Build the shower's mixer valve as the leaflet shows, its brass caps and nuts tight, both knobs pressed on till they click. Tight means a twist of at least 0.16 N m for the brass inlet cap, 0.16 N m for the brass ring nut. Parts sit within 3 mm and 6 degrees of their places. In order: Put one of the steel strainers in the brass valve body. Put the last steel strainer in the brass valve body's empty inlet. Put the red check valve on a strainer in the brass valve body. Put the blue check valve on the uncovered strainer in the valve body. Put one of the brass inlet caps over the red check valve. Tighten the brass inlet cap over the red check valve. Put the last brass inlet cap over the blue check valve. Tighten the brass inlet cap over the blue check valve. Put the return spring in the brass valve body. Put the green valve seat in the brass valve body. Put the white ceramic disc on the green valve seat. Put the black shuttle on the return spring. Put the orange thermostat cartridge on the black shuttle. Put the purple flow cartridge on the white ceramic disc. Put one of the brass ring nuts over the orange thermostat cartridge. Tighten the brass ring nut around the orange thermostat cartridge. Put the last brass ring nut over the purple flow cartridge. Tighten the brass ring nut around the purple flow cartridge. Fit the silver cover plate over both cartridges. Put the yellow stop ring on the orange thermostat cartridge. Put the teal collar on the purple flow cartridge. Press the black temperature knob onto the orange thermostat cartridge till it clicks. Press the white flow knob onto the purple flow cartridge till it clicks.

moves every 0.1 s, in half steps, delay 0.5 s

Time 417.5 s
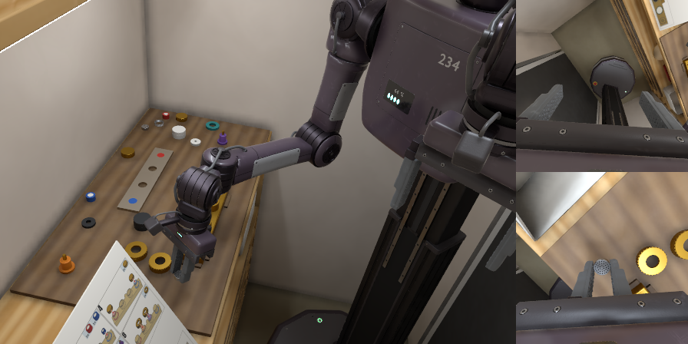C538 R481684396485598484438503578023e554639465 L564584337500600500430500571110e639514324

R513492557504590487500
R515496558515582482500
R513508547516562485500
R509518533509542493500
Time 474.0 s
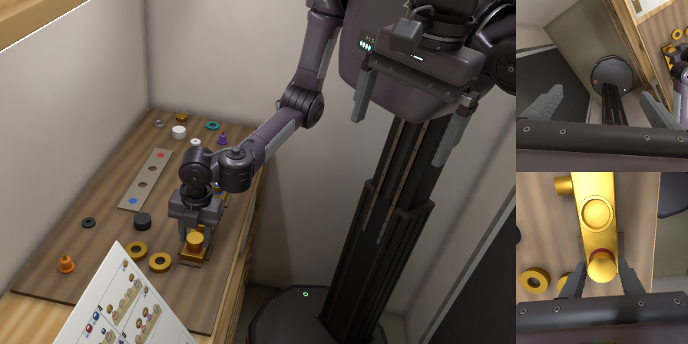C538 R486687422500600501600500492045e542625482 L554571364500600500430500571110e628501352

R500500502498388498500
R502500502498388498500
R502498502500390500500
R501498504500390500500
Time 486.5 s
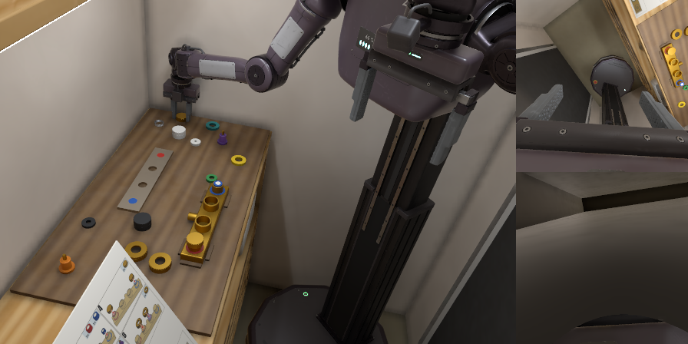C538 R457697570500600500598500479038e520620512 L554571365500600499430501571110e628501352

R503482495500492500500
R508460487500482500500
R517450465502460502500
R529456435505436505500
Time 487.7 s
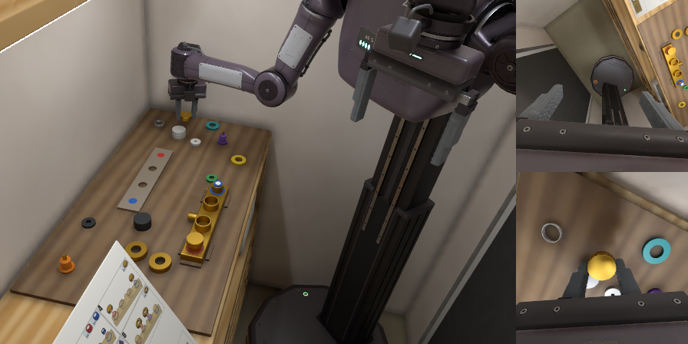C538 R465686550496600503586502551038e535626500 L554571365500600499430500571110e628501352

R530492429504402497500
R530494431502402500500
R530494431502402500500
R530492429502402500500e542492510
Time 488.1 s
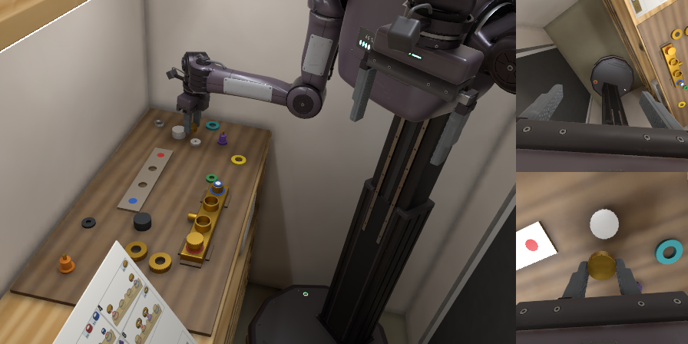C538 R471685533496600502528499596038e554627498 L554571365500600499430501571110e628501352

R530492427502402498500
R531494425501402496500
R533492424501404494500
R535492420501406494500
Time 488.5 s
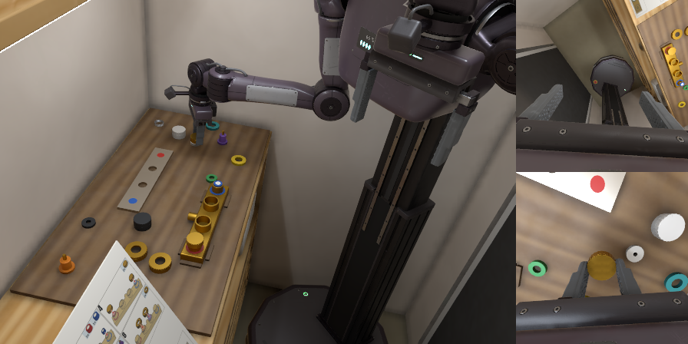C538 R478683517496600502453497588038e568625497 L554571365500600499430500571110e628501352

R536492416499410496500
R536494412500416498500
R531498425500434498500
R524506446498458498500
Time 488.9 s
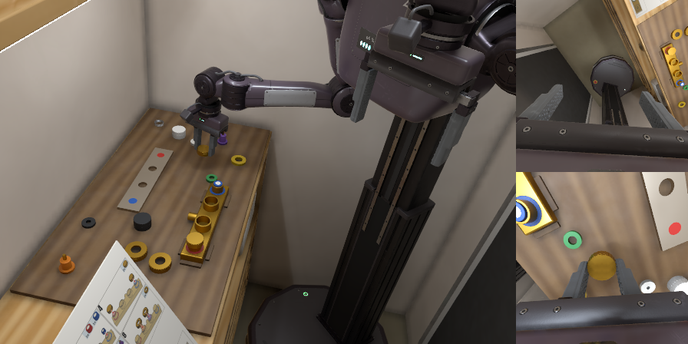C538 R483682502497600501409497540038e574624501 L554571365500600500430500571110e628501352

R513508468498478500500
hold
hold
hold
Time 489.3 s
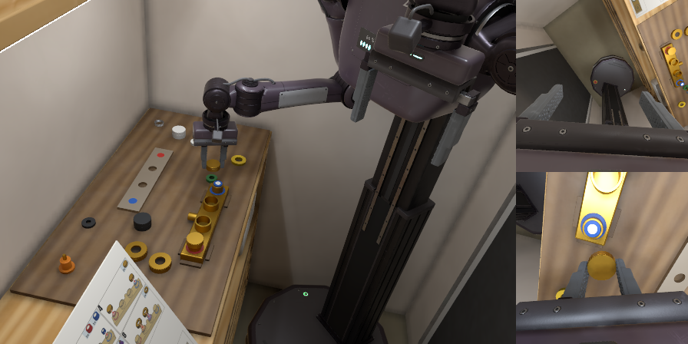C538 R491681483500600501404500472038e577622510 L554571365500600499430500571110e628501352

hold
R500506502
R500512502
R502516502
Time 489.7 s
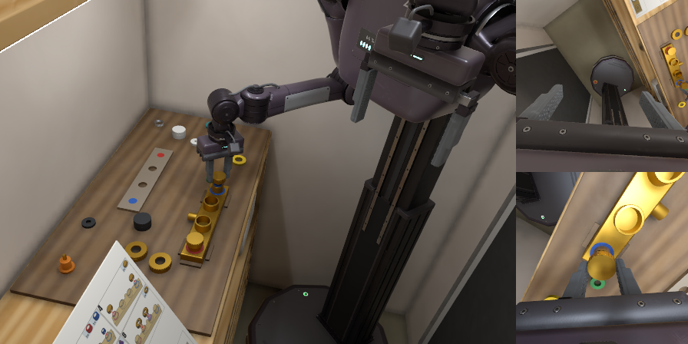C538 R495682475500600501412500452038e577621513 L554571365500600500430500571110e628501352

R502516502
R500512502
R500506502
hold
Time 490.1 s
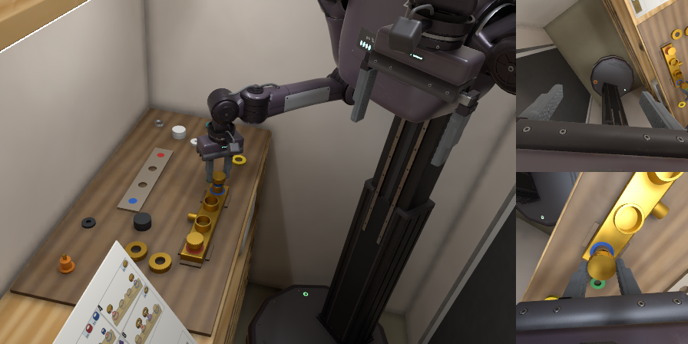C538 R494682475500600500412500453038e577621512 L554571365500600499430500571110e628501352

hold
R502500502500548500500
R505500503500598500500
R504500501500614500500
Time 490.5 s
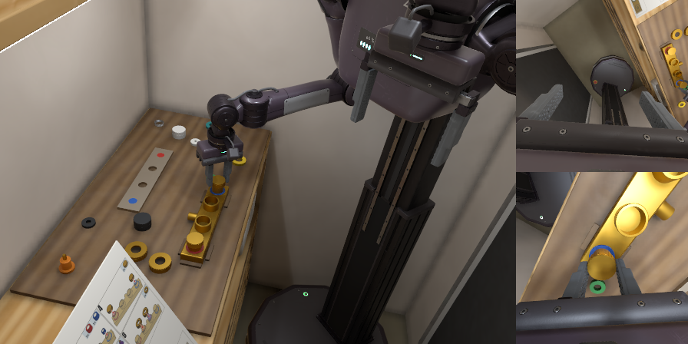C538 R495686475500600501412500453038e577622511 L554571365500600500430500571110e628501352

R504500501500614500500
R504500501500614500500
R502500500500616500500
R502500500500616500500e474508490
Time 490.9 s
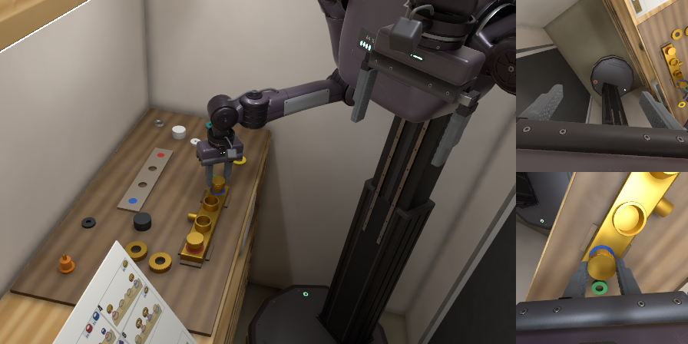C538 R495686475500600501406500466038e577622511 L554571365500600500430500571110e628501352

R502500500500614502500
R500500500500614502500
R500500500500614500500
R500500500500614500500e481508495
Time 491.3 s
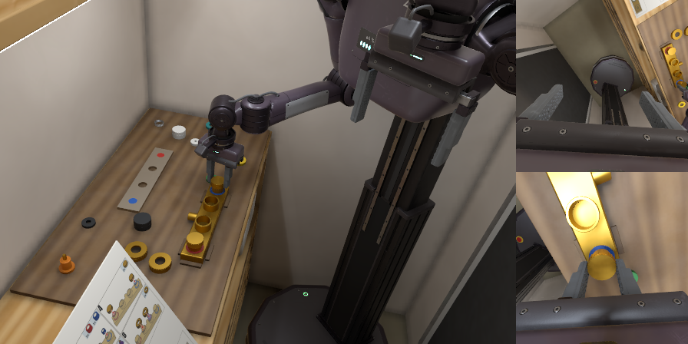C538 R495686475500600500414500551038e575622512 L554571365500600500430500571110e628501352

R500500500500616502500e492504501
R498500500500616500500e494502501
R498500500500614500500e494500499
R498500502500614500500e496500499
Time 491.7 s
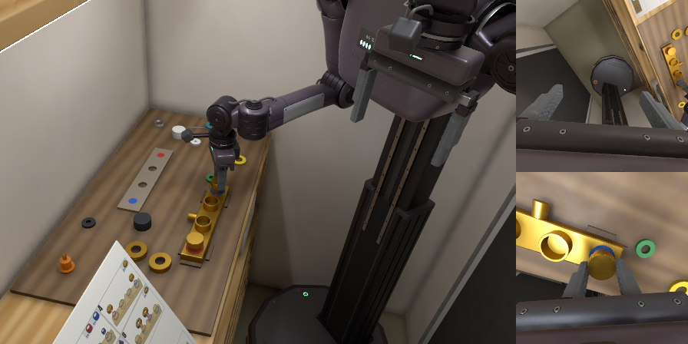C538 R496686474500600500496500600038e568624509 L554571365500600500430500571110e628501352

R498500502500616500500e494500501
R498500502502616500500e494502503
R499500504502616500500e494502503
R499500504500616500500e494502501
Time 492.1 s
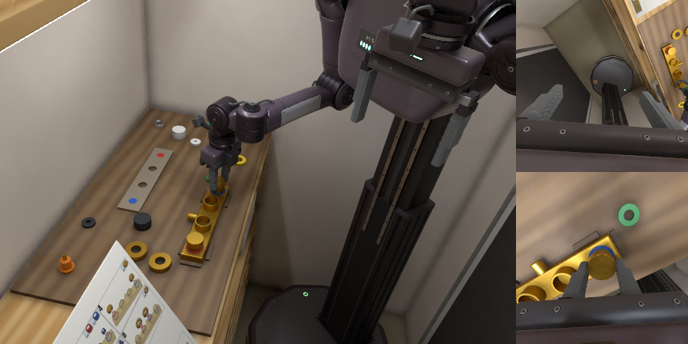C538 R495686474500600500575500567038e568625509 L554571365500600500430500571110e628501352

R499500504500616500500e492502501
R499500506500616500500e494502501
R499500506500616500500e496500499
R501500506500616500500e494500499
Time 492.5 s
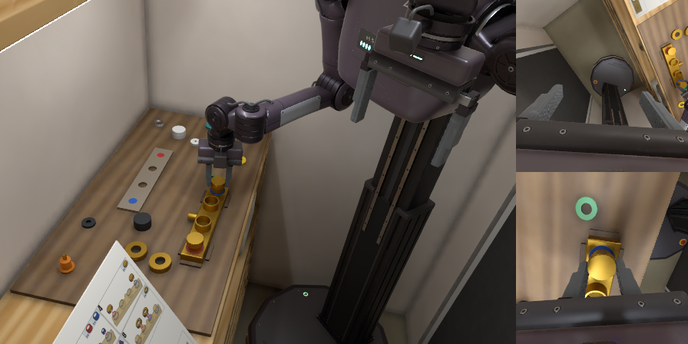C538 R495686474500600500600500496038e568625509 L554571365500600500430500571110e628501352

R501500506500608500510e492502497
R501500504500566500507
R503500504500522500500
hold
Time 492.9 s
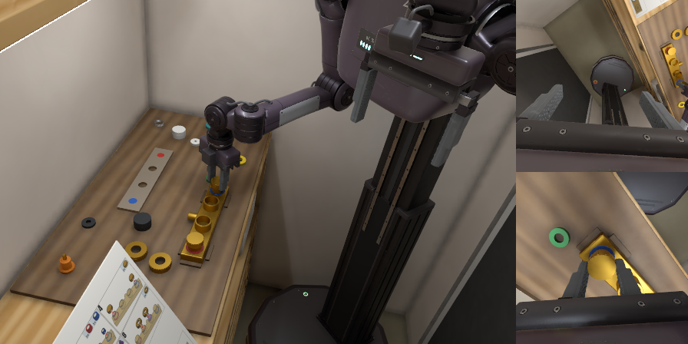C538 R494686474500600500560500420038e567625508 L554571365500600500430500571110e628501352

hold
hold
R500500502
hold
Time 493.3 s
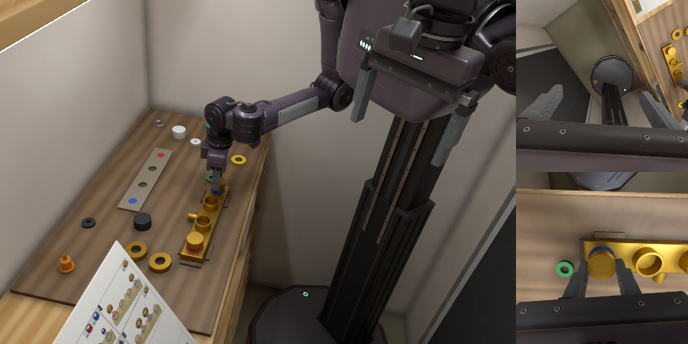C538 R494686475500600500491500400038e566625508 L554571365500600500430500571110e628501352

hold
hold
hold
R502498502500454500500
R502498502500406500500
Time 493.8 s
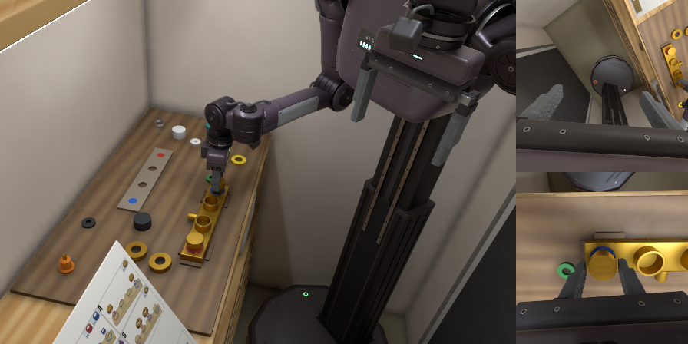C538 R494687475500600500491500400045e566625508 L554571365500600499430500571110e628501352

R504500501500390500500
R504498501500388500500
R502498502500388500500
R502498502498390500500
R502500500498390500500
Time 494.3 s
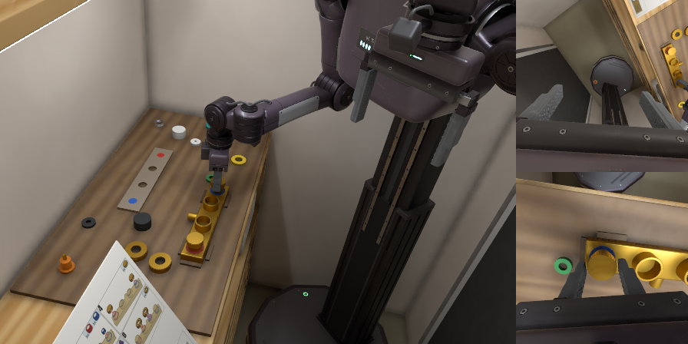C538 R494687475500600500526500403045e568625509 L554571365500600500430500571110e628501352

R502500502500390500500
R500498502500390500500
R500498502500390500500
R502500502500390498500
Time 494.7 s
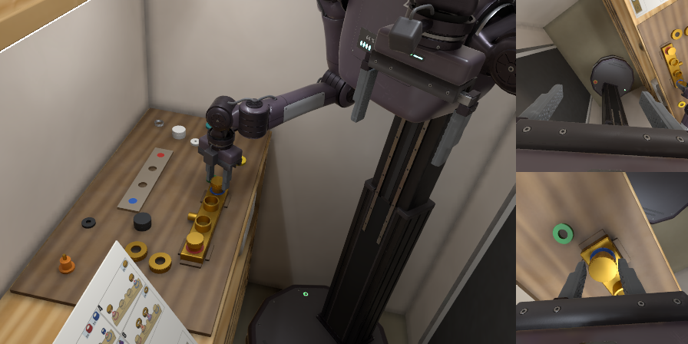C538 R495686475500600500590500456045e573623511 L554571365500600500430500571110e628501352

R500500502498390498500
R500500502498388500500
R502498502500388500500
R500498502500390500500
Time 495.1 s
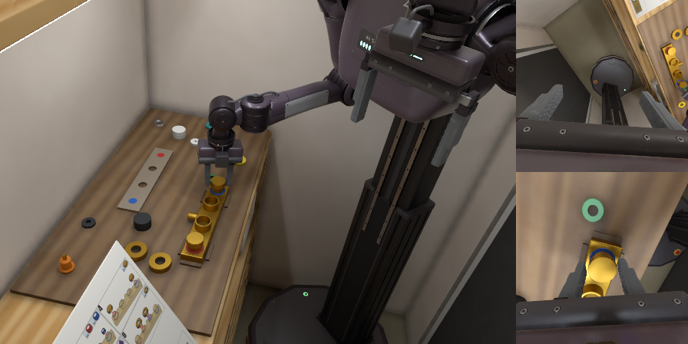C538 R495686475500600501592500539045e576622512 L554571365500600500430500571110e628501352

R500500502500390500500
R500500502500388500500
R500498502500388500500
R502500500500390498500
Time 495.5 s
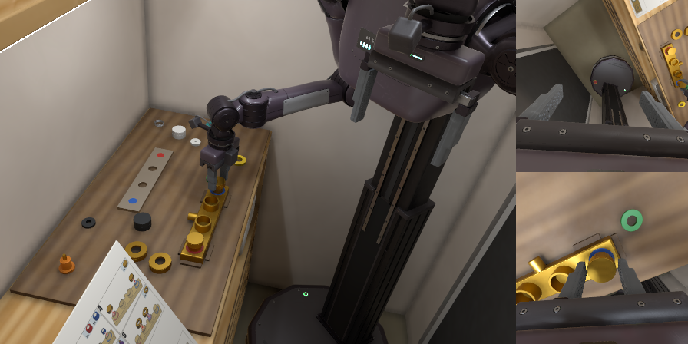C538 R495686475500600501531499595045e577622511 L554571365500600500430500571110e628501352

R502500500500390498500
R500500502500390500500e479506481
R500500502500390500500
R502500502500390498500
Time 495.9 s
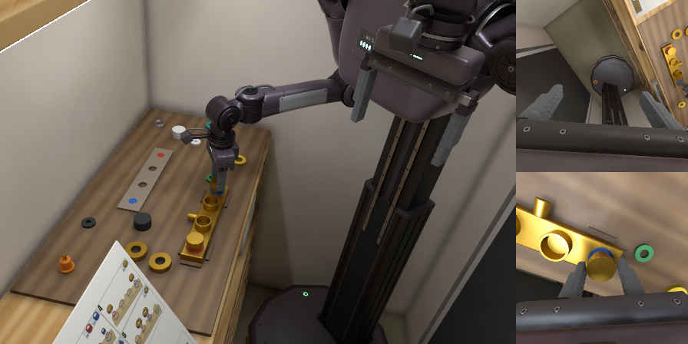C538 R495686475500600501449499586045e577622510 L554571365500600499430500571110e628501352

R502500502500390498500
R502498502500388500500
R500498502500388500500e487504492
R500500502500390498500e497502492
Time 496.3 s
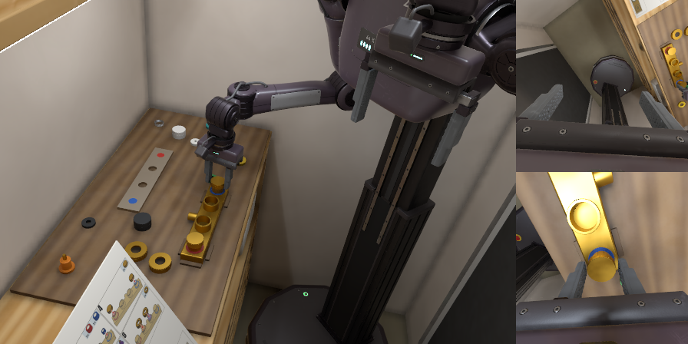C538 R495686475499600501402499518045e573623507 L554571365500600500430500571110e628501352

R502500500500390498500e499500494
R502498502498390500500e498500498
R502498502498388500500e498500500
R500500502500388500500e498502498
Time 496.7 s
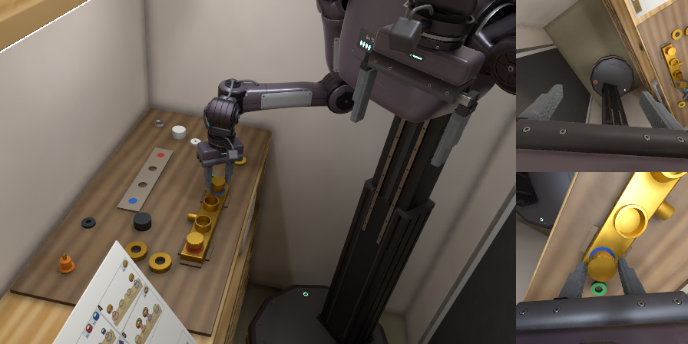C538 R495686475500600501422500438045e569625505 L554571365500600500430500571110e628501352

R500500502500388500500e498502500
R500498502500388500500e498500498
R502498502500396500482
R502500502500436500500e493502497
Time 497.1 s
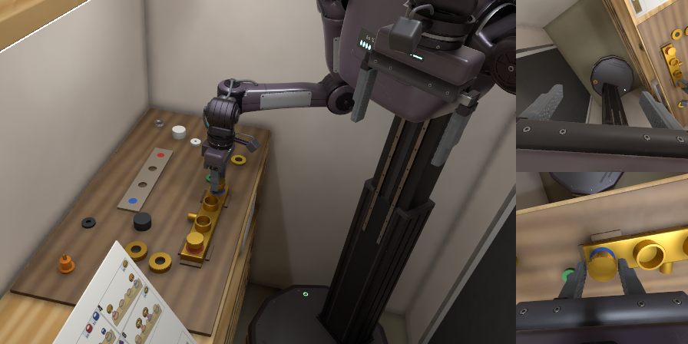C538 R495686475500600500484500401045e570625504 L554571365500600499430500571110e628501352

hold
R500500502500498500500
hold
hold
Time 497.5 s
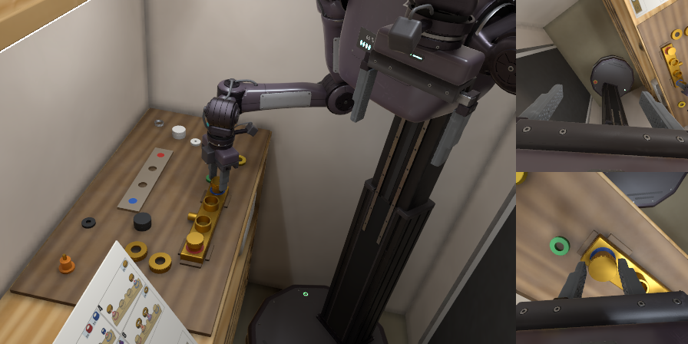C538 R495686475500600500571500429045e569625504 L554571365500600499430500571110e628501352

R500500502500548500500
R500500502500596500500
R500500502500610500500
R500500502500610500500
R500500502500612500500
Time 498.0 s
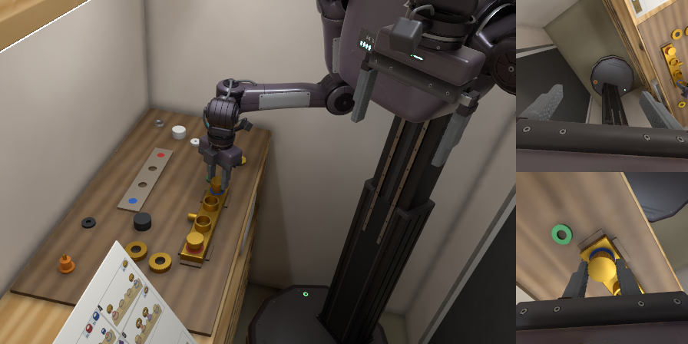C538 R495686474500600500577500436038e569625504 L554571365500600500430500571110e628501352

R500500502500612500500
R500500502500610502500
R500500502500610502500
R501500504500610500500
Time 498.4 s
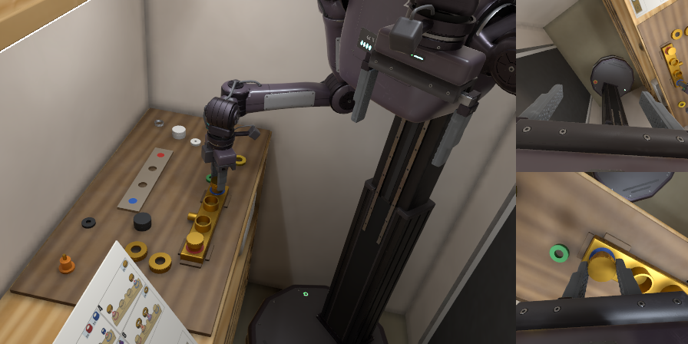C538 R495686474500600500530500405038e572624505 L554571365500600500430500571110e628501352

R501500504500612500500
R500500502500612500500
R500500502500610500500
R500500502500610500500
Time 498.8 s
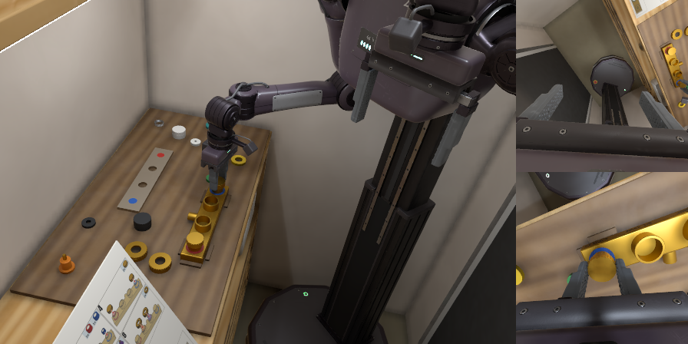C538 R495686474500600500448500414038e576623508 L554571365500600500430500571110e628501352

R500500502500612500500
R500500502500612500500
R500500502500610500500
R500500502500610500500
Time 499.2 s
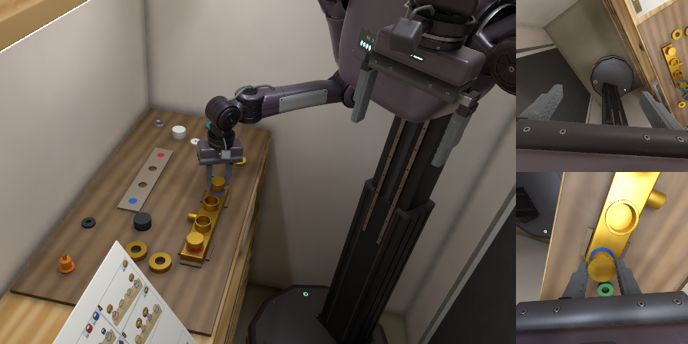C538 R495687474500600500400500494038e577622510 L554571365500600500430500571110e628501352

R500500502500610500500
R500500502500610500500
R502500502500612500500
R502500502500612500500e473508498
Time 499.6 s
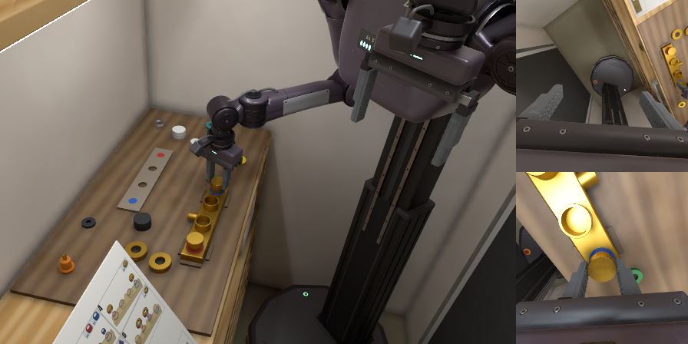C538 R495687474500600500430500571038e577622511 L554571365500600500430500571110e628501352

R502500502500610500500
R502500502500610500500
R502500502500612500500
R502500502500612500500
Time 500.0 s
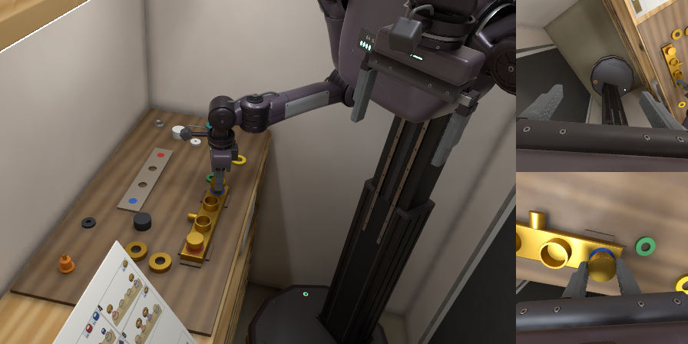C538 R495687474500600500496500600038e575622511 L554571365500600500430500571110e628501352

R502500502500610500500e484502498
R502500502500610500500e494500503
R502500502500612500500e494500501
R502500502500612500500e494500501
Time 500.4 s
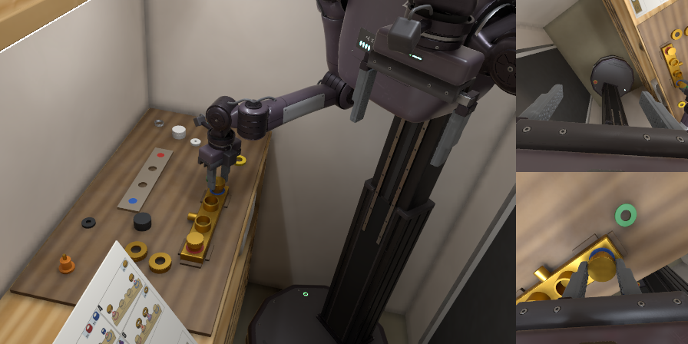C538 R495687475500600500573500569038e571624509 L554571365500600500430500571110e628501352

R502500502500612500500e496500503
R502500502500610500500e496500503
R502500502500610500500e496500501
R502500502500612500500e494500499
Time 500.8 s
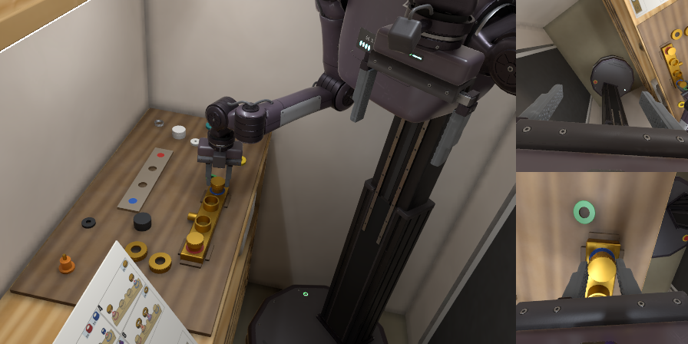C538 R495687475500600500600500490038e568625508 L554571365500600499430500571110e628501352

R502500502500604500510e492502497
R502500502500564500507
R502500502500522500500
hold
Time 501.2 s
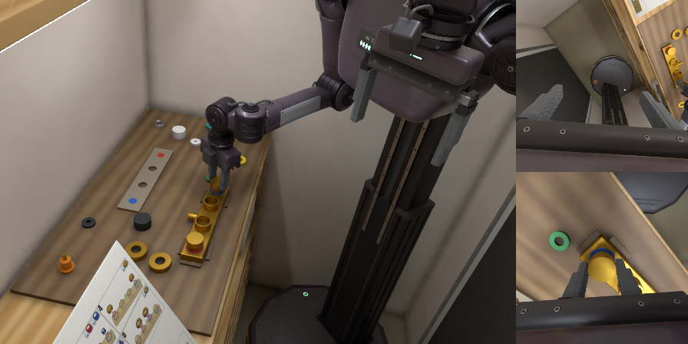C538 R495687475500600500558500419038e568625508 L554571365500600500430500571110e628501352

hold
hold
hold
hold
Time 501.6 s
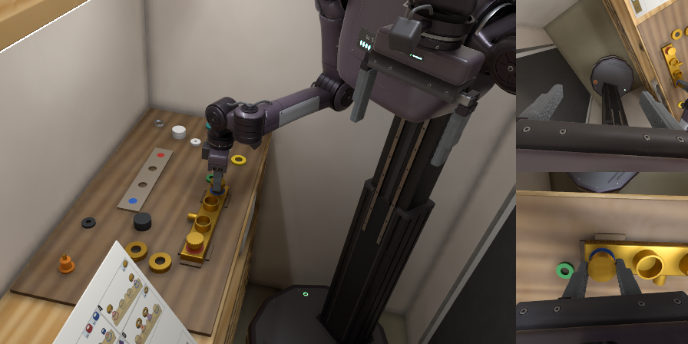C538 R495687475500600500492500400038e567625508 L554571365500600500430500571110e628501352

hold
R500498502500454500500
R500498502500406500500
R501500504500390500500
R502500502498388500500
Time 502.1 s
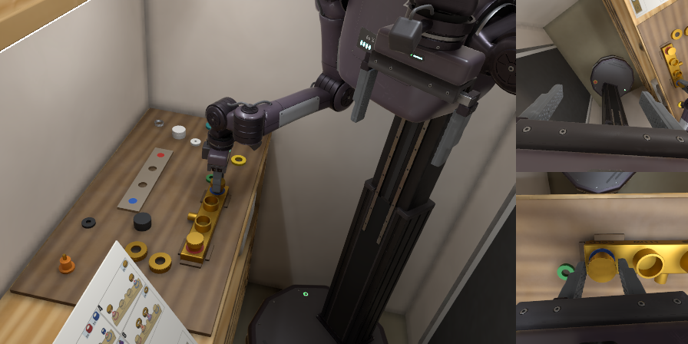C538 R495687474500600500491500400045e567625508 L554571365500600500430500571110e628501352

R502498502498388500500
R500498502500390500500
R500500500500390500500
R500500502500390500500
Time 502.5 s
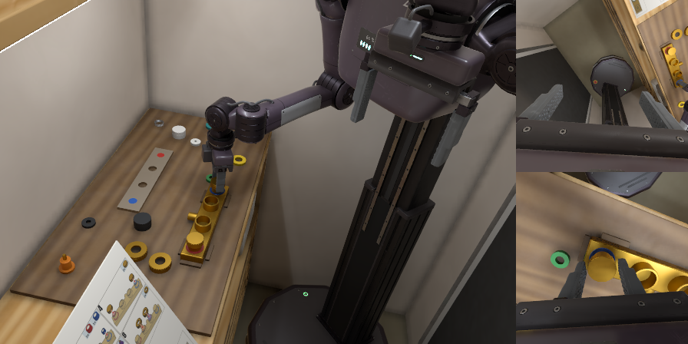C538 R495687475500600501536501407045e568624509 L554571365500600500430500571110e628501352

R500498502498390500500
R500498502498390498500
R502500502500390500500
R502500502500390500500
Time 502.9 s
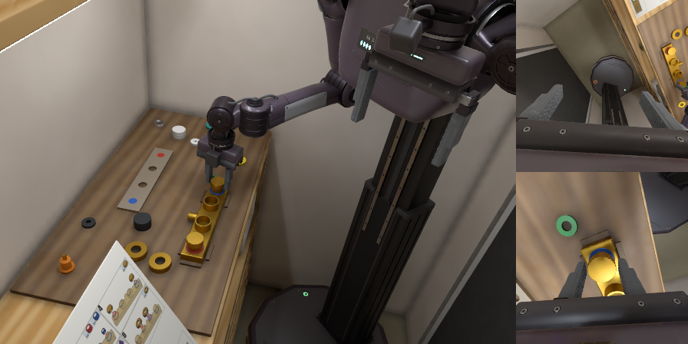C538 R495687475500600501597500476045e574623511 L554571365500600500430500571110e628501352

R500500502500388500500
R500500502500388500500
R500500502500390500500
R500498502498390498500
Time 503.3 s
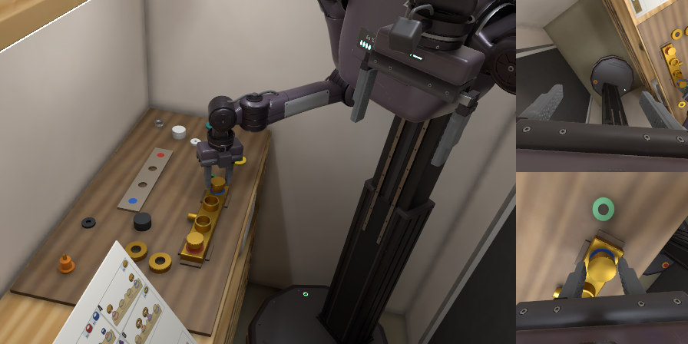C538 R495687475500600500582500557045e577622511 L554571365500600500430500571110e628501352

R502498500500390498500
R502500500500390500500
R500500502500390500500
R500500502500388500500e481508483
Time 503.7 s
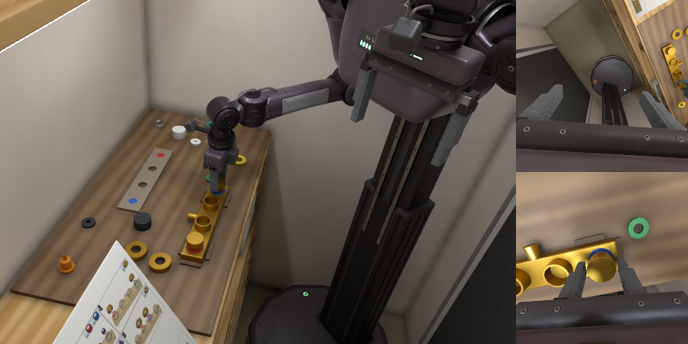C538 R495687475500600501521499598045e577621511 L554571365500600500430500571110e628501352

R500500502500388500500
R500498502500390498500
R502498502500390498500
R502500500500390500500
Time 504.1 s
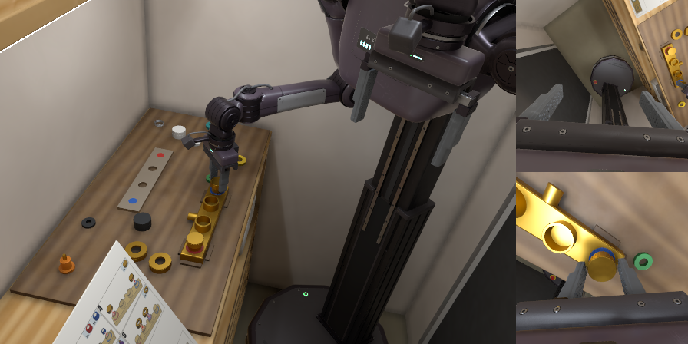C538 R495687474500600501432499573045e576622509 L554571365500600500430500571110e628501352

R502500502500390500500
R503500504500390498500e486504490
R500498502500390498500e497500494
R502500500500388500500e500500498
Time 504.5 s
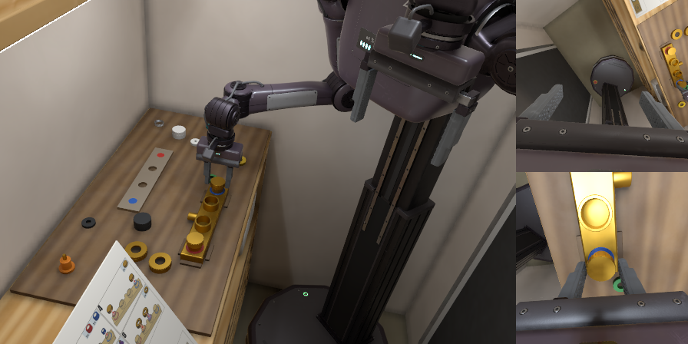C538 R495687475500600500400500497045e572624506 L554571365500600499430500571110e628501352

R502500502500388500500e500502500
R502498502500388500500e498500498
R502498502498388500500e498498498
R500500502500388500500e498500500
